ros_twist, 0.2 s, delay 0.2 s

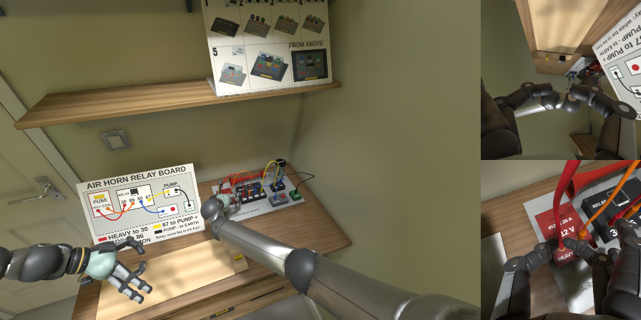R 726 -39 67, 72 -22 -66, -25 -97 4, 4, tips 0 -12 144, 23 78 145, 0 10 146, -23 78 145. L 447 221 188, 20 -72 -66, 97 26 0, 21, tips 0 21 129, 23 -103 129, 0 -18 130, -23 -102 129. Base. Camera 139 -13 791, 75 -14 -64, -18 -98 0

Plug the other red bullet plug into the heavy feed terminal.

right_twist: {linear: {x: 0.000, y: 0.000, z: 0.000}, angular: {x: 0.00, y: 0.00, z: 0.00}}
right_gripper: {position: 0.000}
right_thumb: {thumb_x: 0.000, thumb_y: 0.000, thumb_z: 0.000}
right_index: {index_x: 0.000, index_y: 0.000, index_z: 0.000}
right_middle: {middle_x: 0.000, middle_y: 0.000, middle_z: 0.000}
right_ring: {ring_x: 0.000, ring_y: 0.000, ring_z: 0.000}
left_twist: {linear: {x: 0.000, y: 0.000, z: 0.000}, angular: {x: 0.00, y: 0.00, z: 0.00}}
left_gripper: {position: 0.021}
left_thumb: {thumb_x: 0.000, thumb_y: 0.000, thumb_z: 0.000}
left_index: {index_x: 0.000, index_y: 0.000, index_z: 0.000}
left_middle: {middle_x: 0.000, middle_y: 0.000, middle_z: 0.000}
left_ring: {ring_x: 0.000, ring_y: 0.000, ring_z: 0.000}
cmd_vel: {linear: {x: 0.000, y: 0.000}, angular: {z: 0.00}}
